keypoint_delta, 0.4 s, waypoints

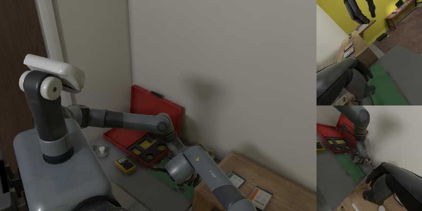R 96 861 731, 1 100 1, 46 -1 89, 20, tips 17 28 124, 25 66 125, 6 65 125, -14 65 121. L 83 976 928, 0 100 1, -74 0 67, 20, tips 17 -28 123, 25 -65 124, 6 -65 125, -14 -65 121. Base. Camera 1855, 0 57 82, 100 0 0

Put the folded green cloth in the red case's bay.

R492498504500500495504500503t500500500i500500500m500500500r500500500 L493499503499500502505499497t500500500i500500500m500500500r500500500 B500500501
